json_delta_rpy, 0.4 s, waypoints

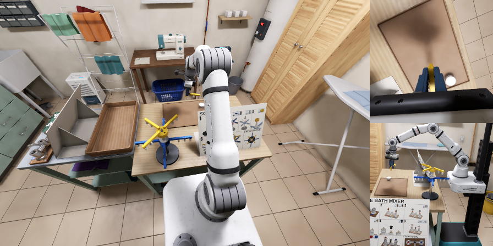R 713 7 198, 5 9 -99, 95 -31 2, 11. Base. Head -9 51. Camera -1 138 756, 62 -10 -78, -16 -99 0

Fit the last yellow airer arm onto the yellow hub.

{"arm": {"position": {"x": -110.5, "y": 51.4, "z": 87.1}, "rotation": {"roll": 0.0, "pitch": 0.7, "yaw": -13.8}, "grip": 0.00}, "base": {"forward": -0.1, "left": 0.0, "turn_left": 0.0}, "head": {"pan": 0.1, "tilt": 0.0}}
